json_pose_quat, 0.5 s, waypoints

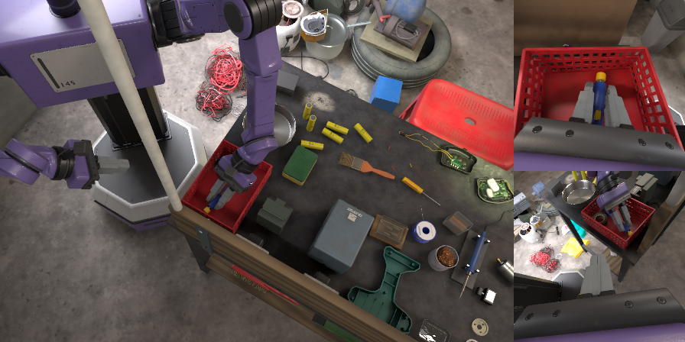R 373 32 191, -7 75 -66, 100 9 0, 0. L 449 226 22, 37 -64 -67, -87 -50 0, 21. Camera 812 195 1086, -36 14 -92, 26 97 4
{"right": {"position": [0.373, 0.032, 0.191], "rotation": [0.303, -0.615, -0.673, -0.278], "gripper": 0.000}, "left": {"position": [0.449, 0.226, 0.022], "rotation": [0.202, 0.792, -0.457, 0.352], "gripper": 0.021}}

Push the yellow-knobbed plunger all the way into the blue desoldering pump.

{"right": {"gripper": 0.036}, "left": {"position": [0.448, 0.226, 0.027], "gripper": 0.037}}
